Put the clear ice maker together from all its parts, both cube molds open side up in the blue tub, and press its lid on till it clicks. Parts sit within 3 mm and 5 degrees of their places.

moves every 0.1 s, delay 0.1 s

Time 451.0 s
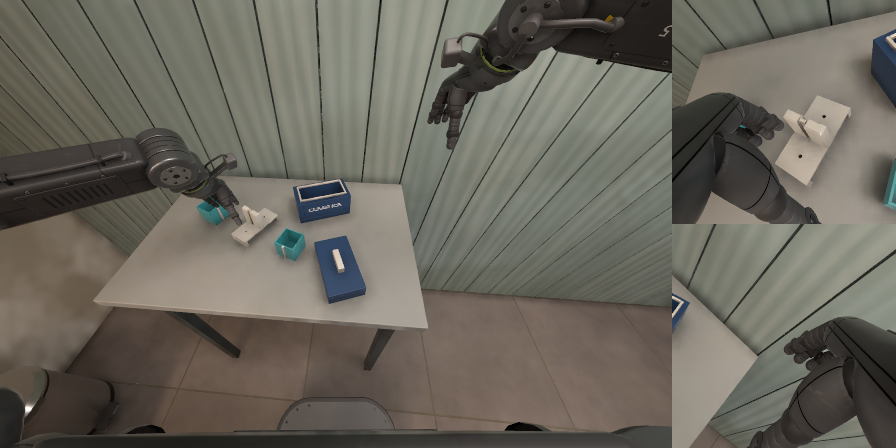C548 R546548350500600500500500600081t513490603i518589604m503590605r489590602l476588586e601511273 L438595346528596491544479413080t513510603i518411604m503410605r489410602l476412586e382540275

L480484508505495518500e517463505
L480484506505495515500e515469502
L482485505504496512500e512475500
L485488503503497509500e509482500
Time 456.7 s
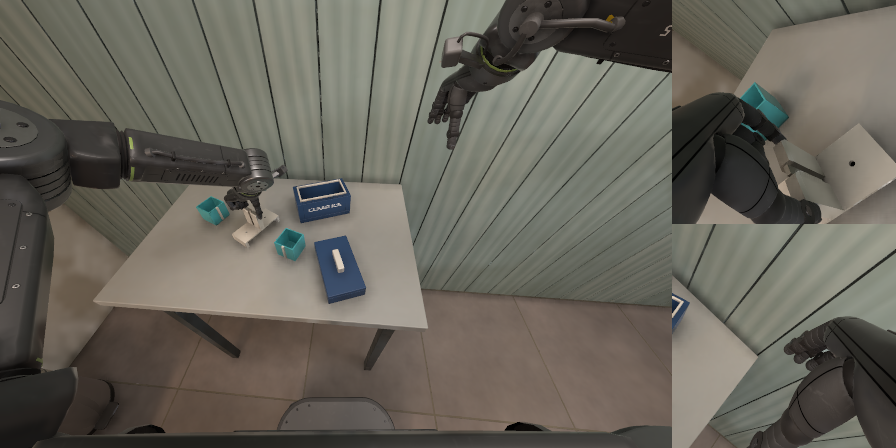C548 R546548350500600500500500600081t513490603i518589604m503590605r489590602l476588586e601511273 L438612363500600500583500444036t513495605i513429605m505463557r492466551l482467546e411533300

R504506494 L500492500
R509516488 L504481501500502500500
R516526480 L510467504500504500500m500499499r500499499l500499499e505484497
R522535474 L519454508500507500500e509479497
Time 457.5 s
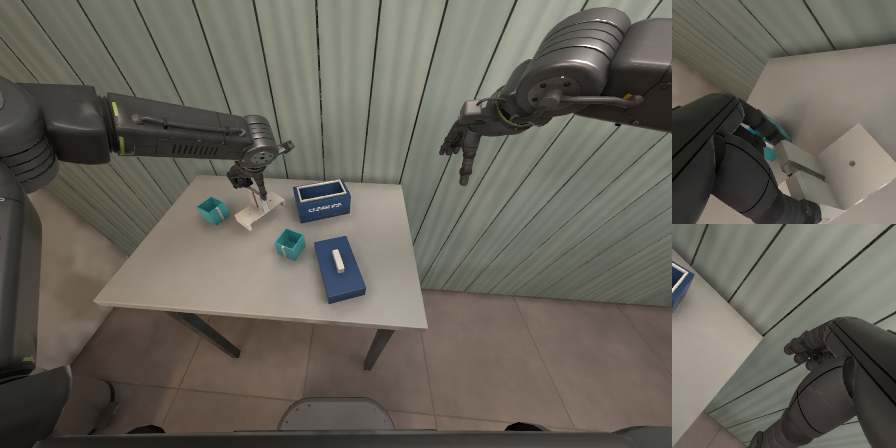C548 R554562341500600500500500600081t513490603i518589604m503590605r489590602l476588586e611520266 L446595367500600499576500435036t513495605i513429605m505463553r492466548l482465544e415524298

R505510492 L560480529500524500500e540502514
L565490532501527500500e544512518
L569497533501528500500e545523520
L565501530501527499500e544525518
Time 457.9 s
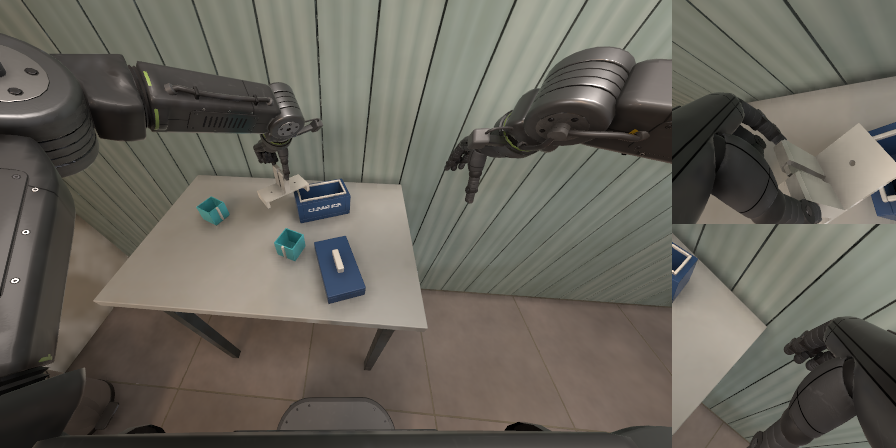C548 R557567337500600500500500600081t513490603i518589604m503590605r489590602l476588586e615524263 L464586376499600499558499418036t513495605i513429605m505463552r491465547l482464543e428522302

L557505526501523499500e540527515
L542508519501517499500e532524511
L526510512501511499500e522518507
L513509506e512513504
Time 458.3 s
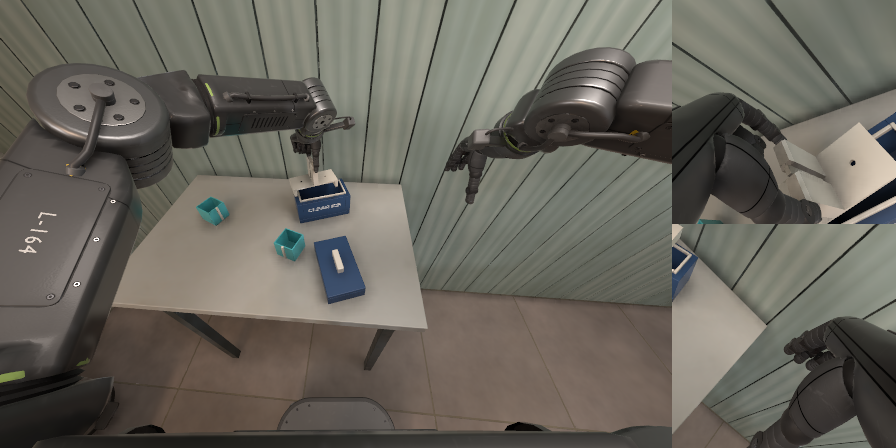C548 R557567337500600500500500600081t513490603i518589604m503590605r489590602l476588586e614524263 L483587385499600499534499406036t513495605i513429605m505463552r491465547l482464543e441530307

hold
hold
hold
hold
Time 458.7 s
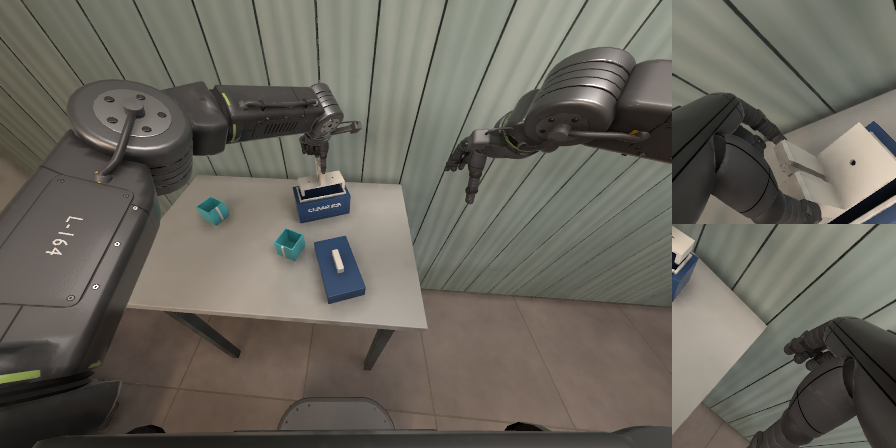C548 R557567337500600500500500600081t513490603i518589604m503590605r489590602l476588586e614524263 L487589387500600499529499404036t513495605i513429605m505463552r491465547l482464543e444532308

hold
hold
R498498498 L497499498
hold
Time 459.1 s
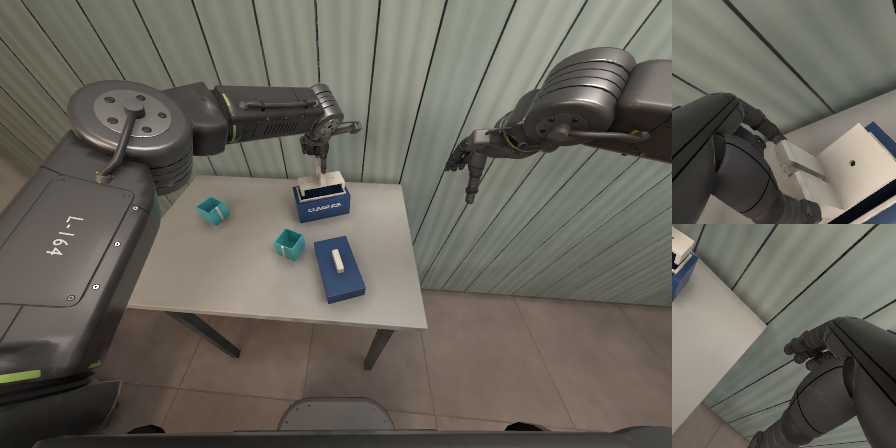C548 R557567337500600500500500600081t513490603i518589604m503590605r489590602l476588586e614524263 L487589387500600499529499404036t513495605i513429605m505463552r491465547l482464543e443532308

hold
hold
hold
L499500499
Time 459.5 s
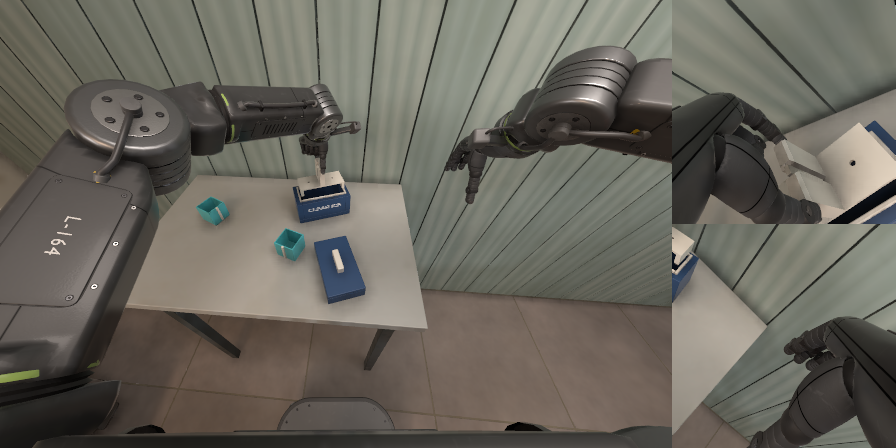C548 R557567337500600500500500600081t513490603i518589604m503590605r489590602l476588586e614524263 L486589387500600499529499404036t513495605i513429605m505463552r491465547l482464543e443532308

L499501498501501500500
L498504498501501501500
L498507498
L498512498
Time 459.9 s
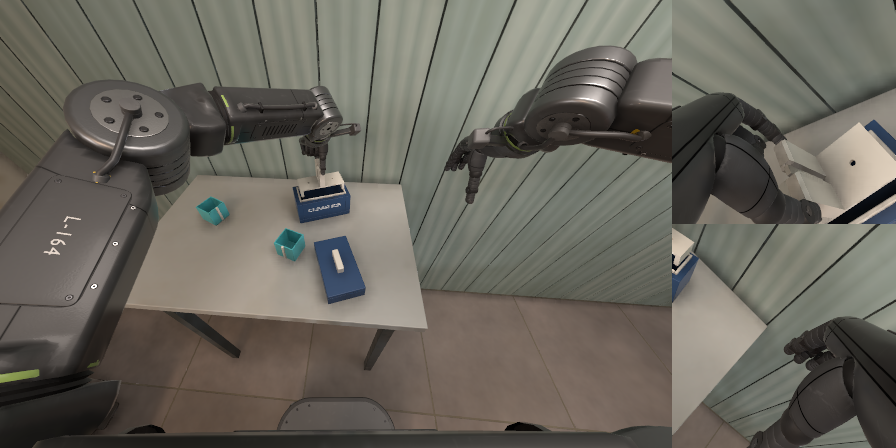C548 R557567337500600500500500600081t513490603i518589604m503590605r489590602l476588586e614524263 L486590387499600500529500404036t513495605i513429605m505463552r491465547l482464543e443532308

L499517498e499515504
L499525498e499520505
L499531499
L499535499
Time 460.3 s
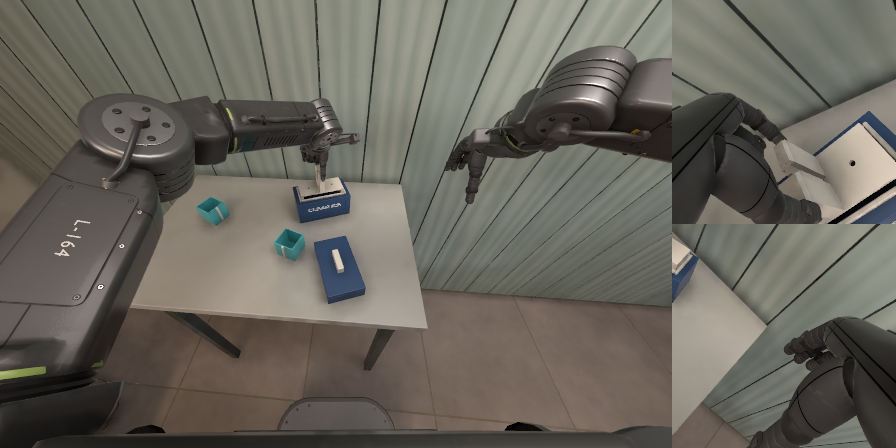C548 R557567337500600500500500600081t513490603i518589604m503590605r489590602l476588586e614523263 L486596387499600500528500404036t513495605i513429605m505463552r491465547l482464543e442536309

L499534499
L499527498
L499518498
L499509498t500486500r500499500
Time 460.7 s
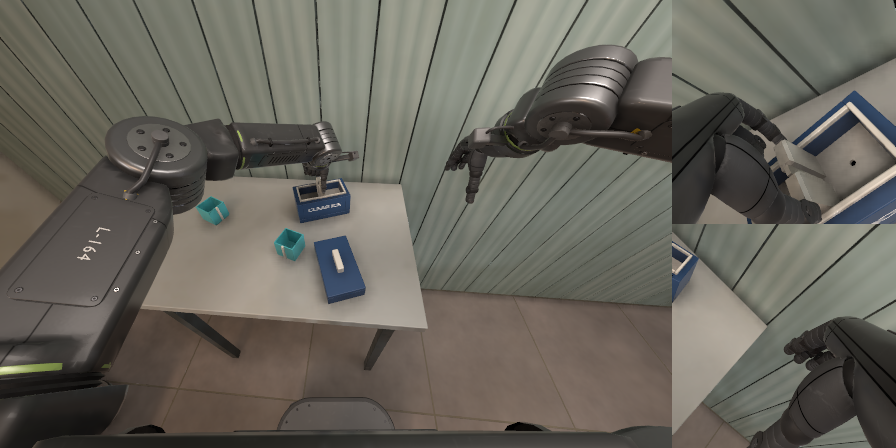C548 R557567337500600500500500600081t513490603i518589604m503590605r489590602l476588586e614523263 L486606387499600500528500404036t513495605i513429605m505463552r491465547l482464543e443542310

hold
hold
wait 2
Lt500493500i501507500
L499499499t501500500i500501500
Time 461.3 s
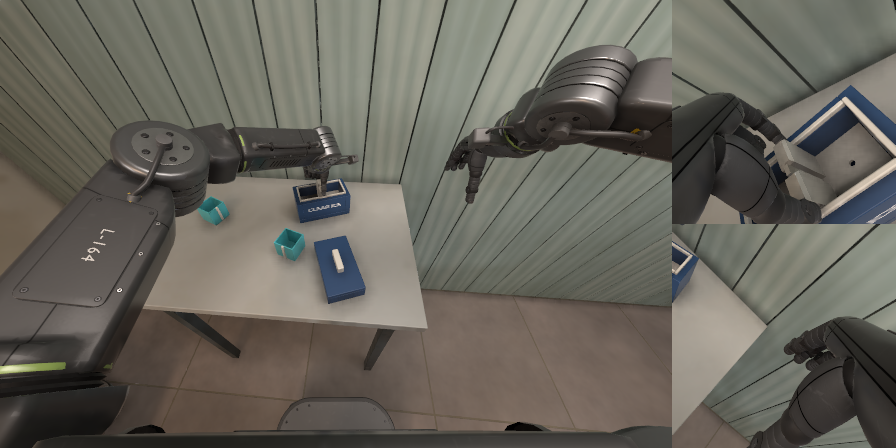C548 R557567337500600500500500600081t513490603i518589604m503590605r489590602l476588586e614523263 L486608387499600500528500404036t513495605i513429605m505463552r491464547l482464543e443543310

Lt500501500i500499500
L499497499t500502500i500499500
L499493499t500502500i500498500
L497487498t500503500i500497500
L490479497500502500500t500508500i500490500m500501504r500502502l500502502
L480475496500505500500t500512499i500486499m500501506r500502503l500501502
